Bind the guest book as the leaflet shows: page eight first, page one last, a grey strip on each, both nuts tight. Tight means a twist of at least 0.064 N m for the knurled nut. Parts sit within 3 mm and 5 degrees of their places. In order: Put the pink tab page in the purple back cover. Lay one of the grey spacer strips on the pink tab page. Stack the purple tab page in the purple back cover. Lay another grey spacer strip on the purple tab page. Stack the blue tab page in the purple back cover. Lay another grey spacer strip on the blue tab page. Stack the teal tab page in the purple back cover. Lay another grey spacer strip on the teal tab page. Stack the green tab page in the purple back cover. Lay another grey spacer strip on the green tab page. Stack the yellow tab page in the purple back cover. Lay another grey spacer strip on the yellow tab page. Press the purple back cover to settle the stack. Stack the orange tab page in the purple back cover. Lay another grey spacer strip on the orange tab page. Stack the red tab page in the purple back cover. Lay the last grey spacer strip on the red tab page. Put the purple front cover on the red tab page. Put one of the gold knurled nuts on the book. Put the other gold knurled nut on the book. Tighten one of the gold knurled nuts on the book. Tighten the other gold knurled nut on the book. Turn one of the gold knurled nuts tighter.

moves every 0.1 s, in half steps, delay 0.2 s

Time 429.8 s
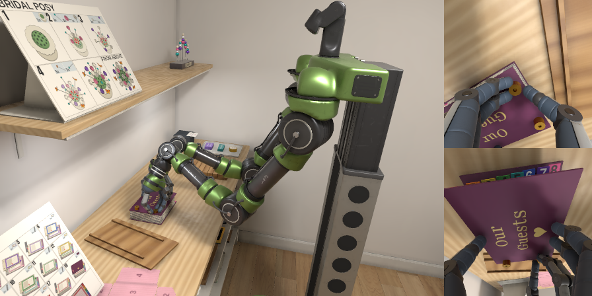C521 R438673556494591459597496477092t500445646i512555646m488553647e541647572 L442673528500600500426500433014t500516646i512484647m488485647e521643491

Lt500495498i500503499m500503499
Lt500488495i500509497m500507497
Lt500484493i500513495m500512494
Lt500488494i500511496m500510495
L500500500500508500500t500491496i500509497m500508497
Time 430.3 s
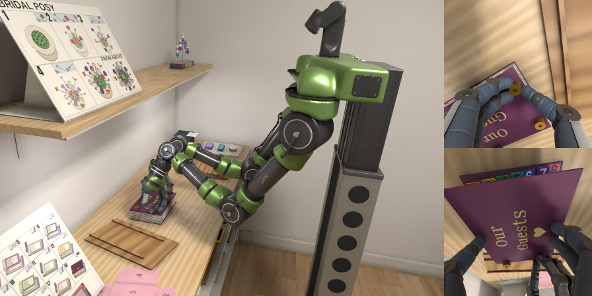C521 R438673556494591459597496477092t500445646i512555646m488553647e541647572 L442673528500600500426500433008t500512645i512485646m488488647e521643491

L502498501500524500500m500507497
L500500500500538500500
L500500500500546500500
L500500500500548500500
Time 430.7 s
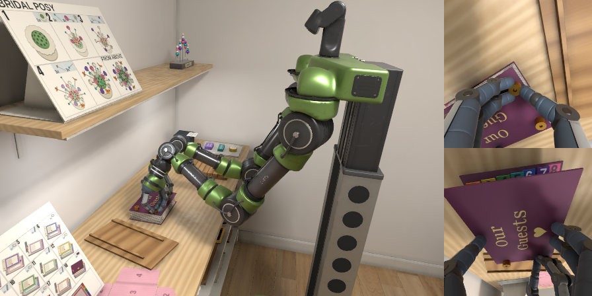C521 R438673556494591459597496477092t500445646i512555646m488553647e541647572 L442673528500600500423500436006t500511644i512486646m488489646e522644490

L500500500500550500500t500489495i500511496m500508497
L500500500499550502500t500487494i500513495m500509496
L500500500499550502500i500515495
L501500498502550501500t500487494i500515494m500507497
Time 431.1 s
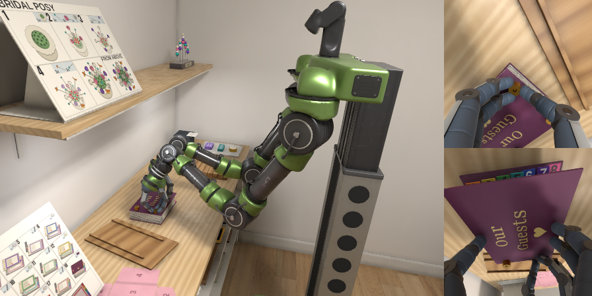C521 R438673556494591459597496477092t500445646i512555646m488553647e541647572 L442673528501600500409500459006t500511644i512485646m488490645e524645488

L501500498502550501500i500516494
L501500498502550501500
L503500499500550500500
L501500498500540500500
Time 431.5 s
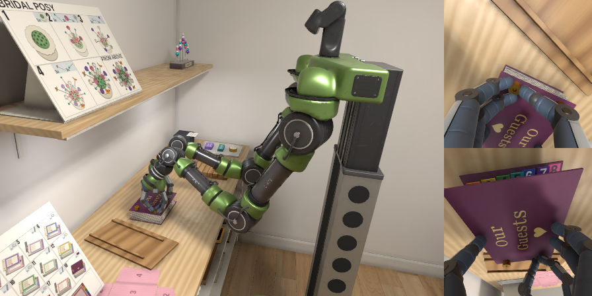C521 R438673556494591459597496477092t500445646i512555646m488553647e541647572 L442673529500600500401500488003t500510644i512485646m488493645e526647485

L501500498500526500500t500487494m500502499
hold
L502500496i500517493m500499501
hold
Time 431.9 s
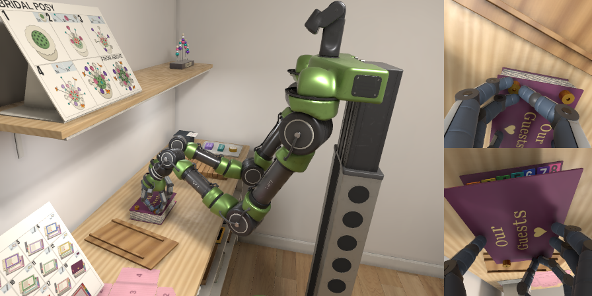C521 R438673556494591459597496477092t500445646i512555646m488553647e541647572 L442673529500600500401500512002t500509643i512485646m488496643e527648483

Li500518492m500497502
Lt500494498i500509497m500499501
Lt500501500i500500501m500500499
Lt500501500i500499500m500498500
Lt500502499i500497499m500496500
Lt500503500i500496500m500495501
Lt500504500i500496500m500494501
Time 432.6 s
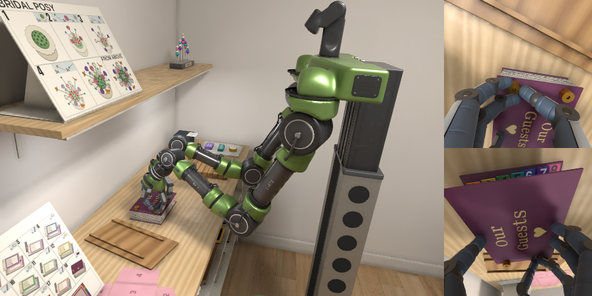C521 R438673556494591459597496477092t500445646i512555646m488553647e541647572 L442673529500600500401500513003t500511644i512483647m488497642e527648483

Lm500493502
Lm500492502
Li500501500m500492503
Li500502500m500492503
Lm500492503
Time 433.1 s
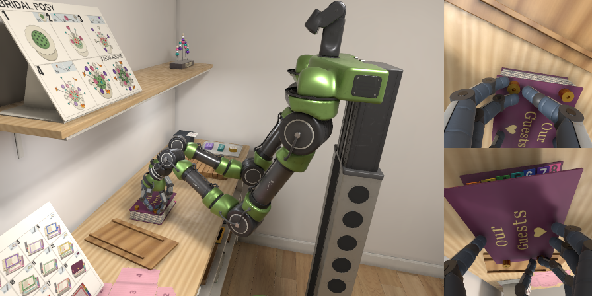C521 R438673556494591459597496477092t500445646i512555646m488553647e541647572 L442673529500600500401500514011t500515644i512479647m488494641e527648483

Lm500491504
L502502496500486500500
L503504495500464500500m500491504
L503504495500444500500m500491504
L503504495498432499500m500491504
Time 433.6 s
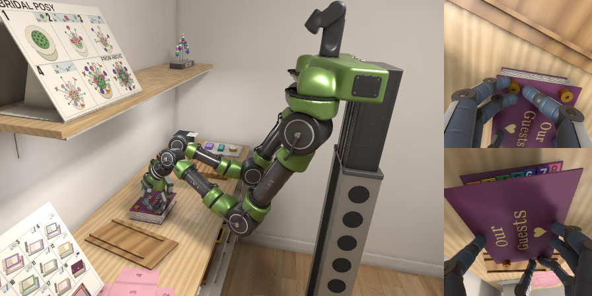C521 R438673556494591459597496477092t500445646i512555646m488553647e541647572 L441673529500600500401500510011t500515644i512481647m488493642e527648483

L503504495498440499500
Lm500494502
L501500498500484500500m500498500
Lm500501499
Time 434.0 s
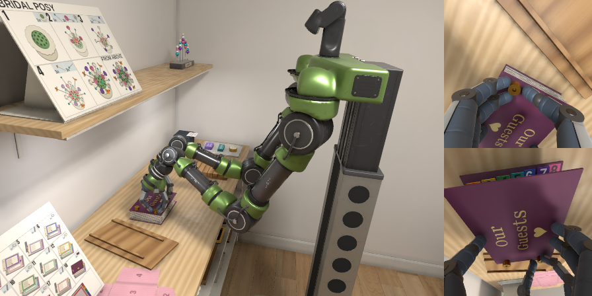C521 R438673556494591459597496477092t500445646i512555646m488553647e541647572 L442673528500600500403500476015t500515644i512481647m488485646e526647486

L500500500500498500500m500505498
Lm500507498
Lm500507498
L503500499t500499501i500505500m500496501
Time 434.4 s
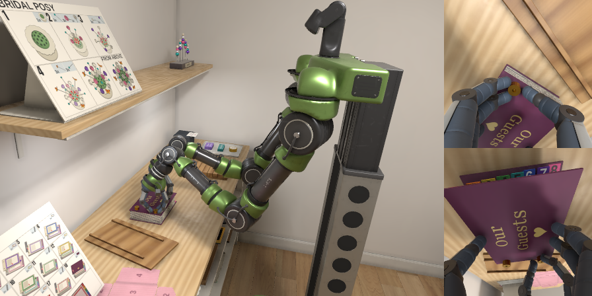C521 R438673556494591459597496477092t500445646i512555646m488553647e541647572 L442673528500600500404500472014t500515644i512482646m488485645e525646486

L505500498t500499502m500495502
Lm500495502
Lt500497501i500499500
L502500501500508500500t500495500i500498500
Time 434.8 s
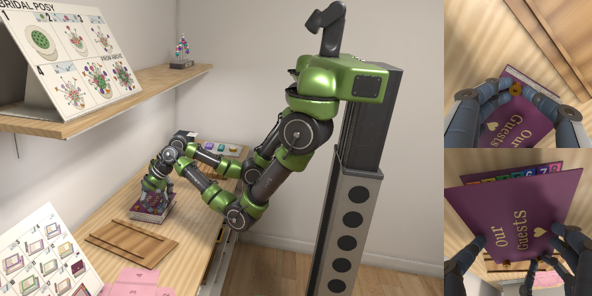C521 R438673556494591459597496477092t500445646i512555646m488553647e541647572 L442673528500600500404500472013t500514645i512485647m488483646e525646486

L502502501500524500500t500494497i500505498m500505498
L502502501500538500500t500488494i500512496m500511496
L502502501500546500500t500482490i500516494m500515494
L504500502500548500500i500513495m500511496
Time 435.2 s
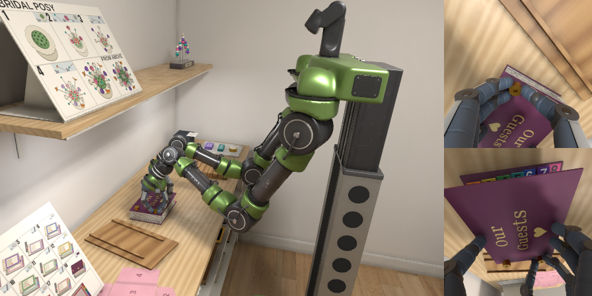C521 R438673556494591459597496477092t500445646i512555646m488553647e541647572 L442673528500600500402500479010t500512645i512486646m488484646e526647486

L504498502500548500500m500511496
L504498502500540500500
hold
Lm500509497
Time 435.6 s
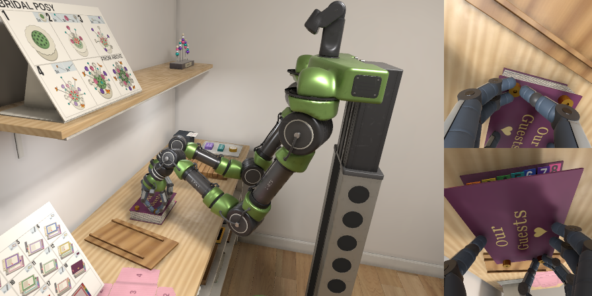C521 R438673556494591459597496477092t500445646i512555646m488553647e541647572 L442673528500600499400500506005t500510644i512489645m488488645e527648484

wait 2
Lt500492497i500506498m500504499
Lt500501500i500501500m500500499
Lt500502500i500499500m500499500
Lt500502500i500497500m500497500
Lt500503500i500496500m500496500
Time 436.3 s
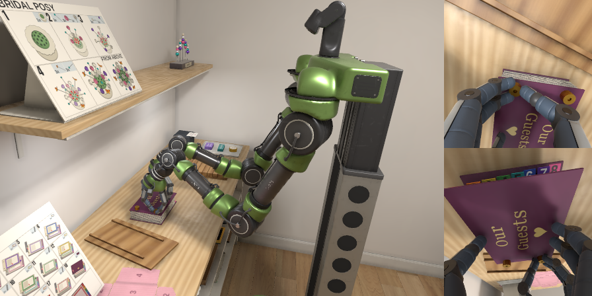C521 R438673556494591459597496477092t500445646i512555646m488553647e541647572 L442673529500600499401500512007t500511644i512487646m488488645e528648483

Li500496500m500496500
Lm500498500
Lt500503500i500498500m500499501
Lt500504500i500498500m500498501
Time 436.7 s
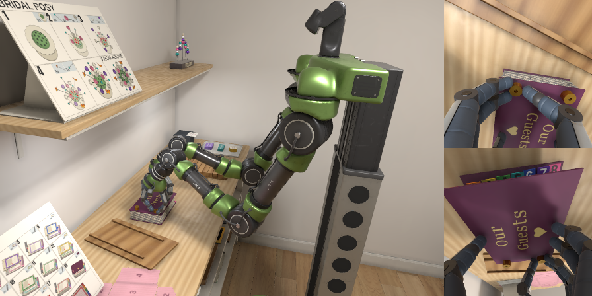C521 R438673556494591459597496477092t500445646i512555646m488553647e541647572 L442673529500600500401500513014t500515645i512484646m488484645e528648483

Lt500504501
hold
hold
L500486500
L498466499500498500500t500501500
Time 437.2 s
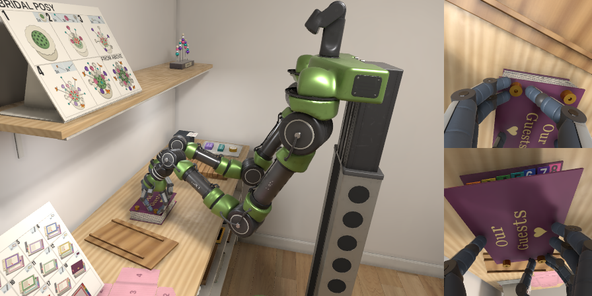C521 R438673556494591459597496477092t500445646i512555646m488553647e541647572 L442673529500600500401500513020t500519645i512481646m488482646e528648483

L493458501500490500500t500501500
L486470502500478500500i500499501m500499501
L478486505500468500500
L475496505500462500500
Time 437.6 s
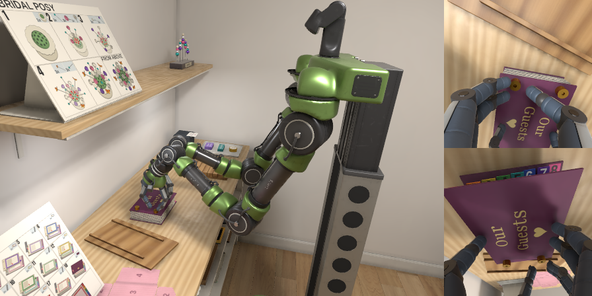C521 R438673556494591459597496477092t500445646i512555646m488553647e541647572 L442668529500600500400500510022t500520645i512481646m488482646e526648484

L472498506500460500500
L473500505500460500500
L473500505500460500500
L474500503500460500500
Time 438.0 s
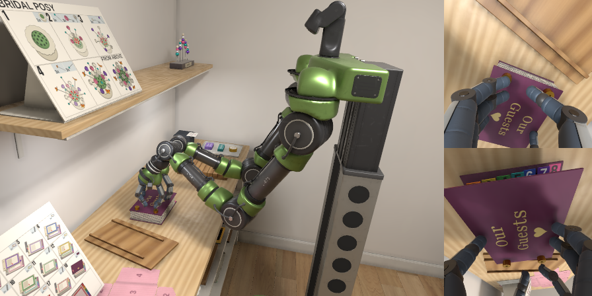C521 R438673556494591459597496477092t500445646i512555646m488553647e541647572 L437668530500600500401500488023t500520645i512480647m488481647e522645487

L473498505500460500500
L473498505500460500500
L475498505500460500500
L475498505499460502500
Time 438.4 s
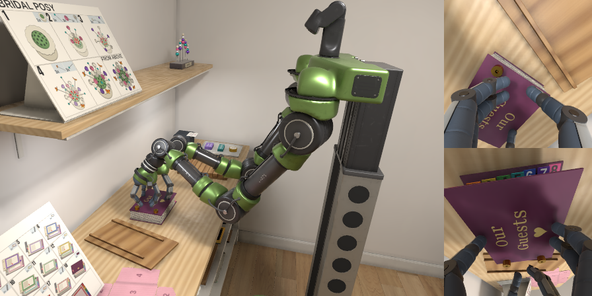C521 R438673556494591459597496477092t500445646i512555646m488553647e541647572 L433668530500600500406500465023t500521645i512480647m488481647e517641491

L474500503499460502500
L473498505499460502500
L473500505500460500500
L473500505500460500500
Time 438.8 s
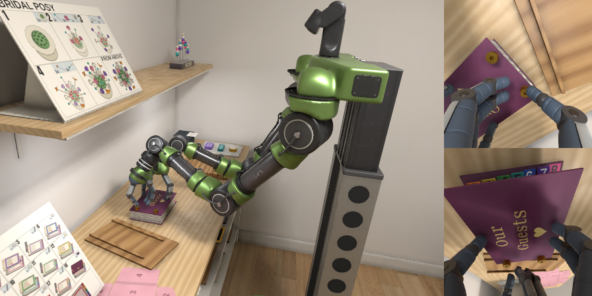C521 R438673556494591459597496477092t500445646i512555646m488553647e541647572 L428668531500600500417500444023t500521645i512480647m488481647e512637494

L477504502500466500500
L483516503500474500500
L491526500500484500500
L496532500
